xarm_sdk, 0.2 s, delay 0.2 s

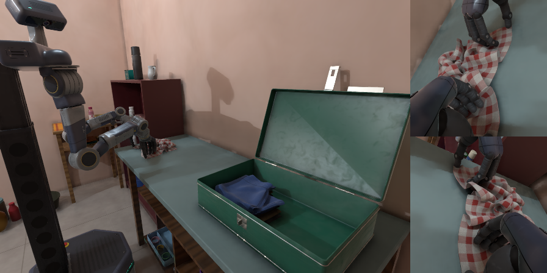R 418 -53 15, 1 0 -100, 56 83 1, 41, tips 14 18 124, 21 75 125, 4 75 125, -13 76 122, -28 77 109. L 427 143 15, 1 0 -100, -58 81 -1, 41, tips 15 -18 124, 21 -75 125, 4 -75 126, -13 -75 122, -27 -77 109. Base. Camera 42 -1211 450, 54 79 -28, 82 -57 -3
right.set_servo_cartesian([417.7, -52.9, 14.9, 179.7, 0.2, 145.7])
right.set_gripper_position(367)
right.move_thumb(14.4, 18.5, 124.0)
right.move_index(20.8, 74.9, 125.4)
right.move_middle(4.2, 75.0, 125.1)
right.move_ring(-12.8, 75.7, 121.8)
right.move_little(-27.7, 77.2, 109.3)
left.set_servo_cartesian([426.7, 143.5, 15.3, -179.7, 0.3, -144.3])
left.set_gripper_position(366)
left.move_thumb(14.9, -18.5, 124.3)
left.move_index(21.1, -74.7, 125.1)
left.move_middle(4.5, -74.9, 125.5)
left.move_ring(-12.8, -75.4, 121.8)
left.move_little(-27.3, -77.5, 109.4)
base.move(0.0, 0.0, 0.0)

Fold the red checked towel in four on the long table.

right.set_servo_cartesian([417.6, -53.0, 11.2, 179.8, 0.1, 145.7])
right.set_gripper_position(130)
right.move_thumb(16.4, 38.5, 120.5)
right.move_index(20.8, 63.7, 123.3)
right.move_middle(4.2, 68.9, 123.9)
right.move_ring(-12.8, 68.8, 121.8)
right.move_little(-27.7, 71.2, 109.3)
left.set_servo_cartesian([426.4, 144.2, 11.9, -180.1, 0.2, -144.2])
left.set_gripper_position(175)
left.move_thumb(16.3, -35.1, 120.8)
left.move_index(21.1, -66.8, 124.0)
left.move_middle(4.5, -69.8, 124.0)
left.move_ring(-12.8, -69.5, 121.8)
left.move_little(-27.3, -71.5, 109.4)
base.move(0.1, 0.0, 0.0)
